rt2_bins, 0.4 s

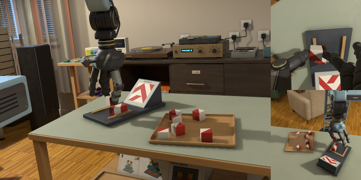R 641 -87 102, 1 3 -100, 60 80 3, 27, tips 0 -26 176, 30 100 174, 0 24 178, -30 100 173. Camera -309 -526 380, 91 33 -25, 32 -94 -9

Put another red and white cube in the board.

0 128 142 120 130 128 146 234 128 128 128 128 128 128 128 128 128 128 128 128
